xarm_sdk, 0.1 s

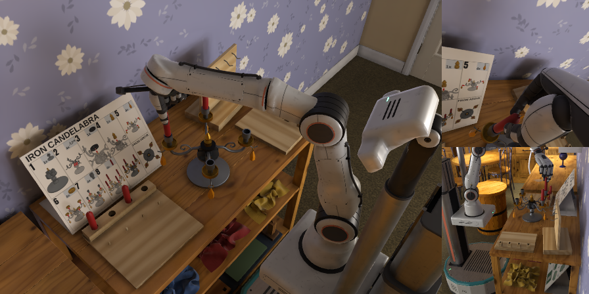R 652 98 291, -1 -3 -100, 71 -70 1, 5, tips 22 49 176, 22 86 178, 10 64 89, -15 60 80, -31 59 72. Base. Camera -103 727 1154, 44 -53 -72, -76 -65 1
arm.set_servo_cartesian([652.1, 97.8, 291.0, 179.4, 1.7, 45.6])
arm.set_gripper_position(33)
arm.move_thumb(21.6, 48.5, 176.4)
arm.move_index(22.3, 86.0, 177.7)
arm.move_middle(9.7, 64.1, 89.2)
arm.move_ring(-14.6, 60.4, 79.9)
arm.move_little(-31.2, 59.0, 72.2)
base.move(0.0, 0.0, 0.0)

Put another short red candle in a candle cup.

arm.set_servo_cartesian([651.6, 97.4, 288.1, 179.4, 1.6, 45.5])
arm.set_gripper_position(0)
arm.move_thumb(22.5, 59.2, 172.8)
arm.move_index(23.9, 74.8, 174.2)
arm.move_middle(9.6, 64.2, 89.3)
arm.move_ring(-14.8, 60.0, 80.3)
arm.move_little(-30.4, 58.5, 72.6)
